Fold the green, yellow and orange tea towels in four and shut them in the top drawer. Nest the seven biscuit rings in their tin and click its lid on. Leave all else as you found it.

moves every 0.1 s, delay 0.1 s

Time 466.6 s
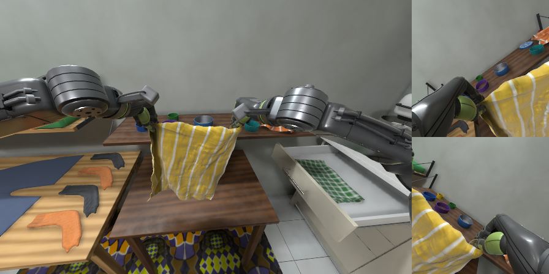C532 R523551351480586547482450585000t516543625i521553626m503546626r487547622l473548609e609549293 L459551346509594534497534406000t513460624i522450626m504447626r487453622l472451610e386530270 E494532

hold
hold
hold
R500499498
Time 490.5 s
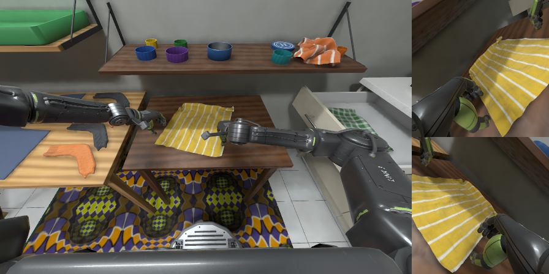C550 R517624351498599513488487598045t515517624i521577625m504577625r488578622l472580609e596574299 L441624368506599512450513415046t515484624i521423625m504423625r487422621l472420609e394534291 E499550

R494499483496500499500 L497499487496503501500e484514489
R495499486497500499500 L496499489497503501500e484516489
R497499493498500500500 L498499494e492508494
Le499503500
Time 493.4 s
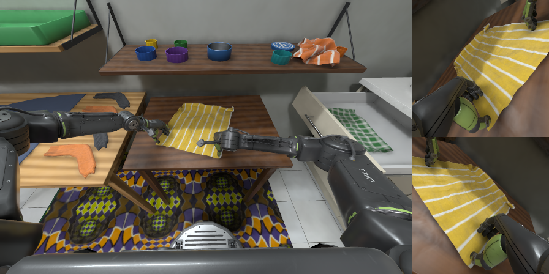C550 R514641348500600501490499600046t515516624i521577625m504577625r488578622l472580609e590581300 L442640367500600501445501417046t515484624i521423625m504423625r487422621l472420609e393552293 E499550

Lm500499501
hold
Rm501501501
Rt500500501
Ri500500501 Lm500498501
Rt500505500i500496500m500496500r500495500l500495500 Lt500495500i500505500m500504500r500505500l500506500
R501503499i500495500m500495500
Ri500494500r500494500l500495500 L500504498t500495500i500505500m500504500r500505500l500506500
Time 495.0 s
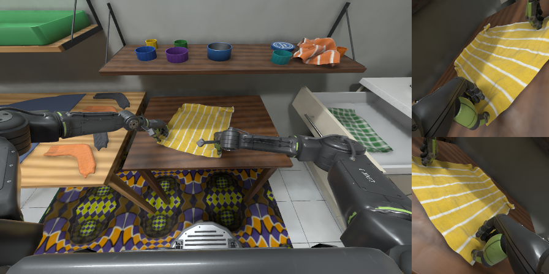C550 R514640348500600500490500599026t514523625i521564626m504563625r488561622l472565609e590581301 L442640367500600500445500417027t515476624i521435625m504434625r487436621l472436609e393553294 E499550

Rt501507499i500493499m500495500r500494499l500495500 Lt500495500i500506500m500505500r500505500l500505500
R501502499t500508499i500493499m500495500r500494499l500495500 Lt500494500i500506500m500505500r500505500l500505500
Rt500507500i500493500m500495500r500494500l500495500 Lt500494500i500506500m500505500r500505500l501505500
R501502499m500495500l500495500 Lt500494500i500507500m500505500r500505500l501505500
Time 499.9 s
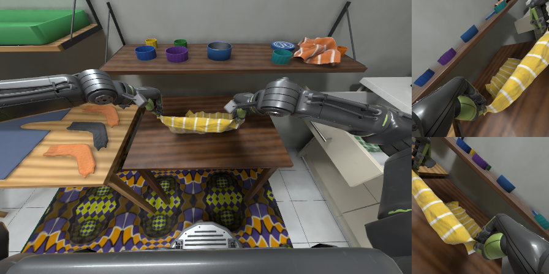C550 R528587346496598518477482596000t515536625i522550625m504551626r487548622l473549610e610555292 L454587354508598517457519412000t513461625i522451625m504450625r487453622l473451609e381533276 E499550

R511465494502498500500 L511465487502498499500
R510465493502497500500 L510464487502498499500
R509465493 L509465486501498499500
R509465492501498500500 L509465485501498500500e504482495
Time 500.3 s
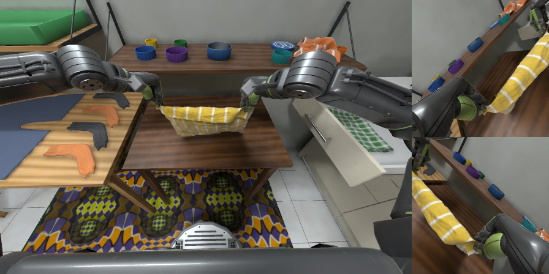C550 R533570344494597522473477594000t515536625i522550625m504551626r487548622l473549610e614549288 L459570349509597521460523411000t513461625i522451625m504450625r487453622l473451609e381527273 E499550

R508464491501498500500 L508465485501498500500e504481494
R508464490501498501500 L508465485
R507465489500498501500 L507465484500498500500
R507466489500498500500 L507465484500498500500
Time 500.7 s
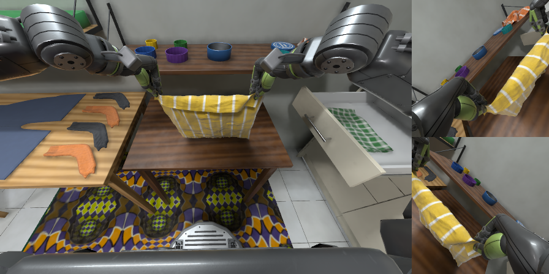C550 R536556340493597523471476593000t515536625i522550625m504551626r487548622l473549610e616543285 L463556343509597523463524410000t513461625i522451625m504450625r487453622l473451609e383521271 E499550

R507466489501498500500 L507465484
R507465489501498500500 L506465484500499499500
R507465489500498500500 L506465483501498500500e507482492
R506466487500498500500 L506466482e508481491
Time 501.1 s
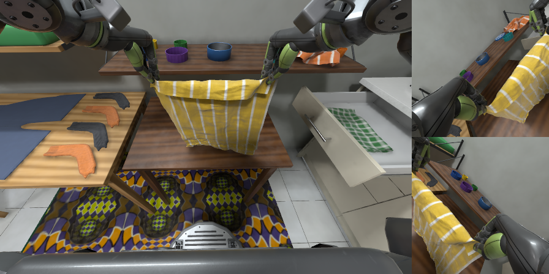C550 R540541336492597524468475591000t515536625i522550625m504551626r487548622l473549610e616538283 L466541336509597523466525409000t513461625i522451625m504450625r487453622l473451609e385515269 E499550

R506471481500498500500 L506471477499499500500
R504478475499499499500e502487492 L505478472498499500500
R502487471498499499500 L503487470498499501500
R500494470497500499500 L501495470498500501500
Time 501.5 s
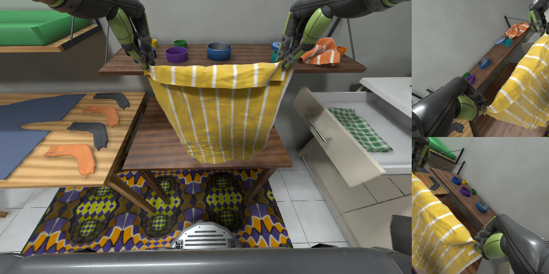C550 R542529328492597523466476591000t515536625i522550625m504551626r487548622l473549610e616532281 L468529327508597523468524408000t513461625i522451625m504450625r487453622l473451609e387508264 E499550

R500498475497500499500 L500499475497500501500
R499499482 L500499481
R500499490 L500499490
R500500496499500500500
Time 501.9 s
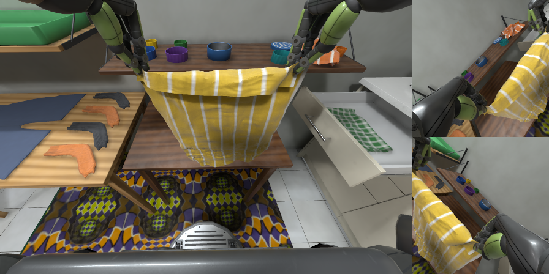C550 R542528318493598520465479591000t515536625i522550625m504551626r487548622l473549610e617530279 L468528316507598520468521408000t513461625i522451625m504450625r487453622l473451609e386507261 E499550

hold
hold
hold
hold
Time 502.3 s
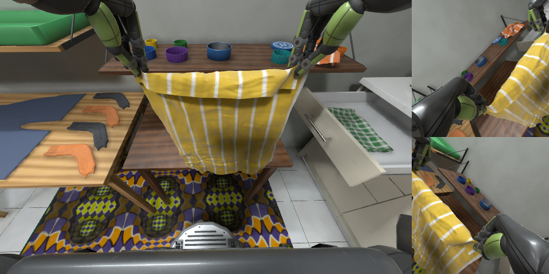C550 R542528317493598519465480592000t515536625i522550625m504551626r487548622l473549610e617529278 L468528315507598519468521408000t513461625i522451625m504450625r487453622l473451609e386507261 E499550

hold
L499500499
hold
hold
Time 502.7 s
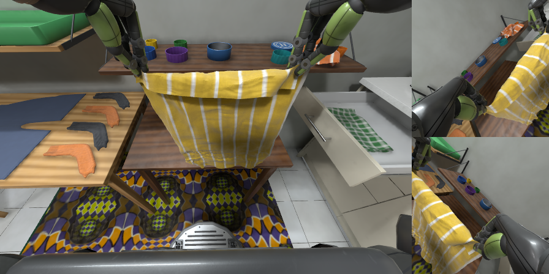C550 R542528317493598519465480592000t515536625i522550625m504551626r487548622l473549610e617529279 L468528315507598519468521408000t513461625i522451625m504450625r487453622l473451609e386507261 E499550

hold
hold
hold
hold
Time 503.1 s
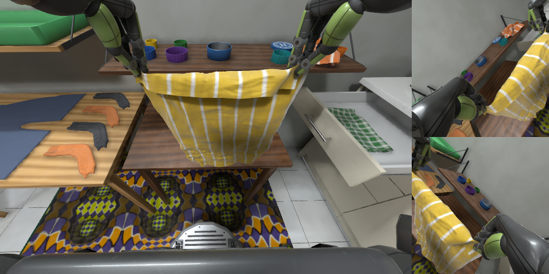C550 R542528317493598519465480592000t515536625i522550625m504551626r487548622l473549610e617529279 L468528315507598519468521408000t513461625i522451625m504450625r487453622l473451609e386507261 E499550

hold
hold
hold
hold
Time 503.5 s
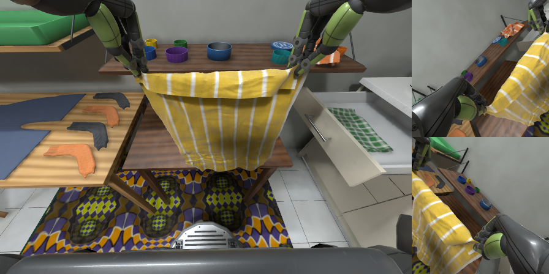C550 R542528317493598519465480592000t515536625i522550625m504551626r487548622l473549610e617529279 L468528315507598519468521408000t513461625i522451625m504450625r487453622l473451609e386507261 E499550

hold
hold
hold
hold
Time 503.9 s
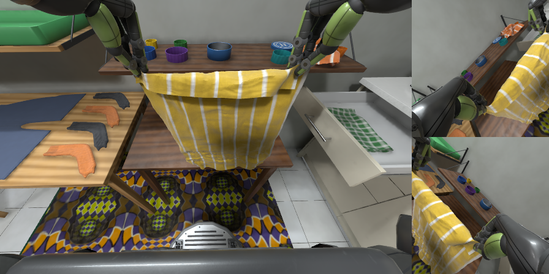C550 R542528317493598519465480592000t515536625i522550625m504551626r487548622l473549610e617529279 L468528315507598519468521408000t513461625i522451625m504450625r487453622l473451609e386507261 E499550

hold
hold
hold
hold
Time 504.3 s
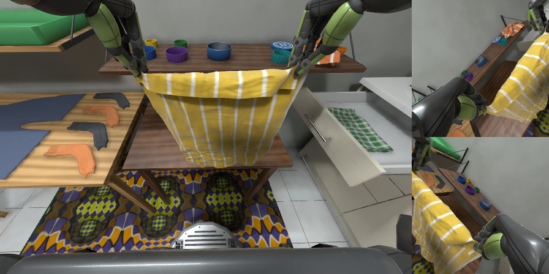C550 R542528317493598519465480592000t515536625i522550625m504551626r487548622l473549610e617529279 L468528315507598519468521408000t513461625i522451625m504450625r487453622l473451609e386507261 E499550

hold
hold
hold
hold
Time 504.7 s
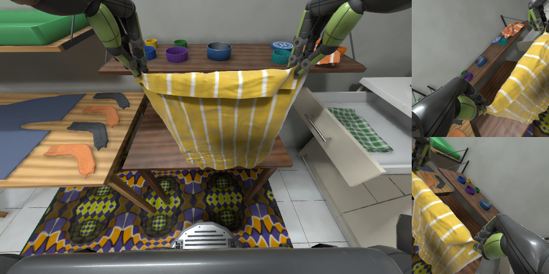C550 R542528317493598519465480592000t515536625i522550625m504551626r487548622l473549610e617529279 L468528315507598519468521408000t513461625i522451625m504450625r487453622l473451609e386507261 E499550

hold
hold
hold
hold
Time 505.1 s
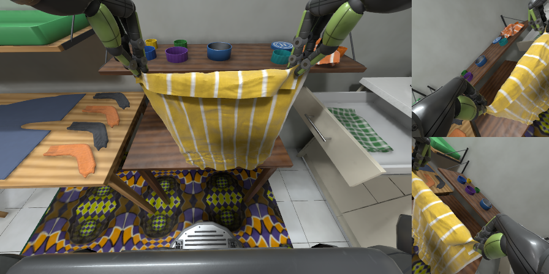C550 R542528317493598519465480592000t515536625i522550625m504551626r487548622l473549610e617529279 L468528315507598519468521408000t513461625i522451625m504450625r487453622l473451609e386507261 E499550

hold
hold
hold
hold
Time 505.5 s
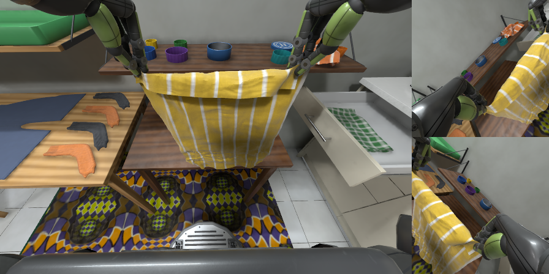C550 R542528317493598519465480592000t515536625i522550625m504551626r487548622l473549610e617529279 L468528315507598519468521408000t513461625i522451625m504450625r487453622l473451609e386507261 E499550

hold
hold
hold
B496500500
B484500500
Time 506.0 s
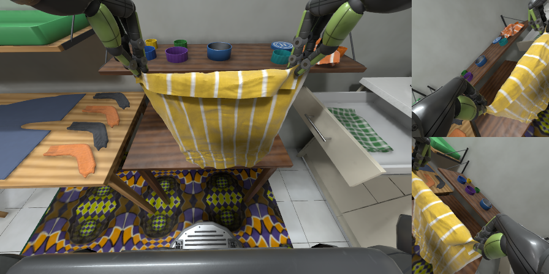C550 R542528317493598519465480592000t515536625i522550625m504551626r487548622l473549610e617529279 L468528315507598519468521408000t513461625i522451625m504450625r487453622l473451609e386507261 E499550

R500498497 B469500500
B457500499
R500496491 B451500499
B453501499
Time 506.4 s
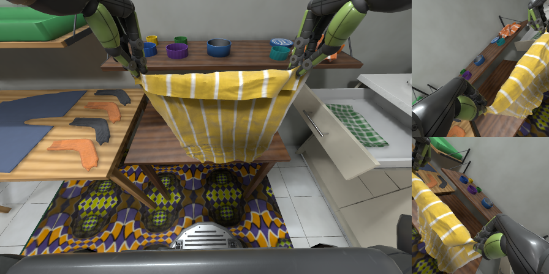C550 R542528315493598518465480592000t515536625i522550625m504551626r487548622l473549610e617529276 L468528314507598519468520408000t513461625i522451625m504450625r487453622l473451609e386507258 E499550

B463501500
B478500500
hold
hold
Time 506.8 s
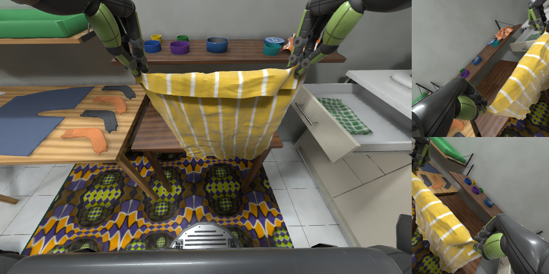C549 R542527317493598520465479591000t515536625i522550625m504551626r487548622l473549610e617530282 L468527316507598520468522408000t513461625i522451625m504450625r487453622l473451609e386507264 E499550

hold
hold
hold
hold
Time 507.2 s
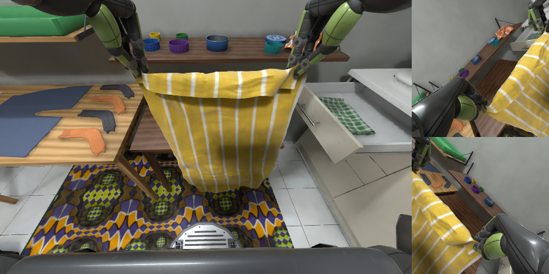C550 R542528317493598518465480592000t515536625i522550625m504551626r487548622l473549610e617529277 L468528315507598519468520408000t513461625i522451625m504450625r487453622l473451609e386507260 E499550

hold
hold
hold
hold
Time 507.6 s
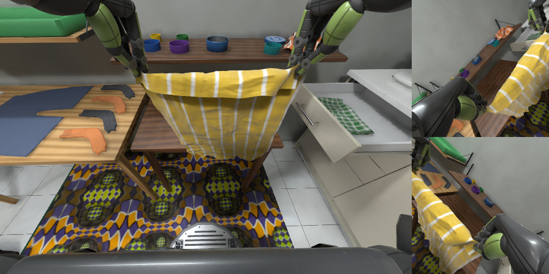C550 R542528317493598519465480592000t515536625i522550625m504551626r487548622l473549610e617529279 L468528315507598520468521408000t513461625i522451625m504450625r487453622l473451609e386507261 E499550

hold
R500499499500502500500 L500500499500498500500
R500500500500505500500 L500500500500495500500
R499502501501507500500 L500501501500493500500
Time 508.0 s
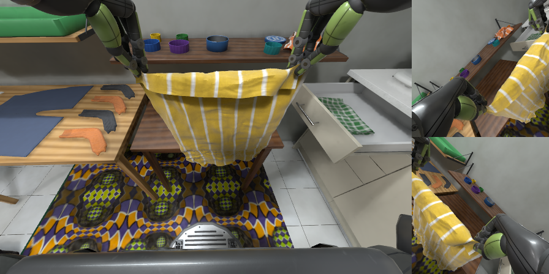C550 R542528317493598518466480592000t515536625i522550625m504551626r487548622l473549610e617529279 L468528316507598519469521407000t513461625i522451625m504450625r487453622l473451609e386507261 E499550

R499503501501509500500 L501503501500491500500
R500503501500510500500 L501503502500490500500
R500503502500511500500 L501503503500489501500
R500504502500511499500 L500504503500488501500
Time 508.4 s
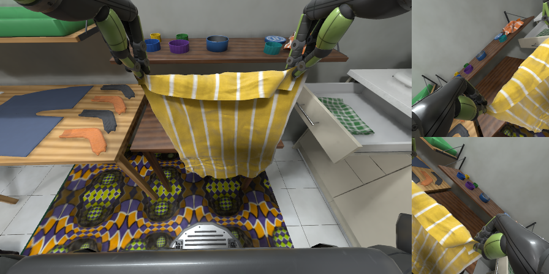C550 R542529318495598520478480595000t515536625i522550625m504551626r487548622l473549610e615528280 L469529316504598520481521404000t513461625i522451625m504450625r487453622l473451609e389504262 E499550

R499505503501511499500e495490501 L501506503500488500500
R499510504501512500500e498490497 L501511504500489500500
R499517504500511500500e498495499 L500517505500489500500
R500524505500508500500 L500524505500491500500
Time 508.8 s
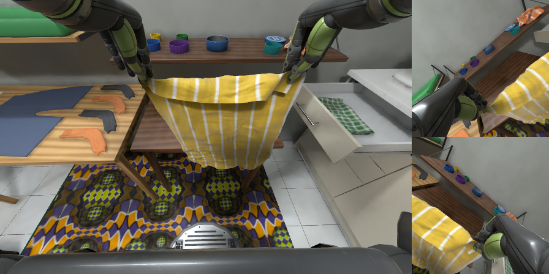C550 R542532320499598521495479598000t514536625i522549625m504551626r487548622l473549610e613524280 L469533318501598521497521402000t513461625i522451625m504450625r487453622l473451609e394500263 E499550

R500529507500505500500 L500528506500495500500e506499508
R500531507500503500500 L500531507500498500500
R499531506 L500532506500499500500
R499531506 L500532505
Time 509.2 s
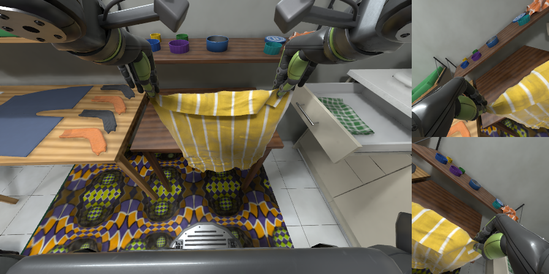C550 R542545323500598521503479598000t514536625i522549625m504551626r487548622l473549610e614527282 L469545322499598520506520402000t513461625i522451625m504450625r487453622l473451609e396499267 E499550

R499531506 L500531505
R500532505 L499531506
R500531505 L499531505e504507512
R500528505 L499529505
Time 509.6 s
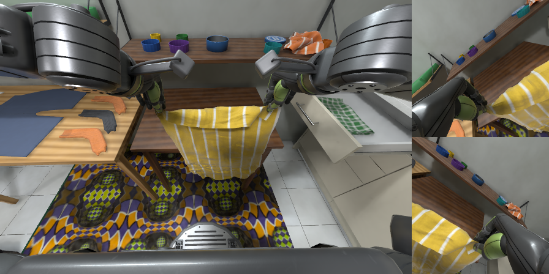C550 R542559326501598521503479598000t514536625i522549625m504551626r487548622l473549610e616535283 L469559325499598520506520402000t513461625i522451625m504450625r487453622l473451609e396504273 E499550

R500525504 L500525504
R499520503 L500520503
R499515502 L499514502
R500507500 L499507500
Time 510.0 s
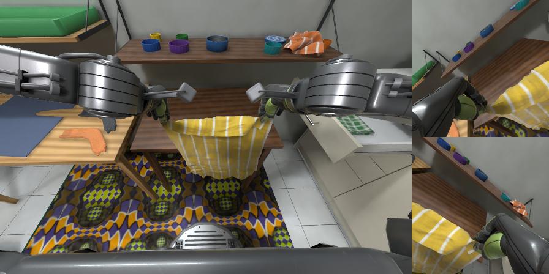C550 R542570328500598521504479598000t514536625i522549625m504551626r487548622l473549610e617541283 L469570327499598520506520402000t513461625i522451625m504450625r487453622l473451609e398507278 E499550

R500501499
hold
hold
hold
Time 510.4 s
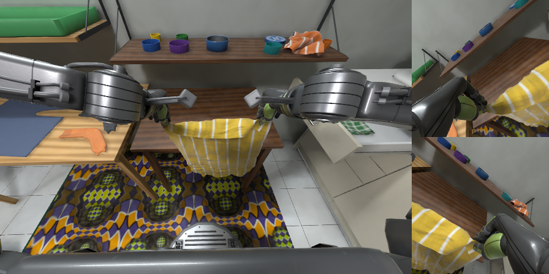C550 R542572328500598521504479598000t514536625i522549625m504551626r487548622l473549610e617542283 L469572327499598520506521402000t513461625i522451625m504450625r487453622l473451609e398508279 E499550

hold
hold
hold
hold
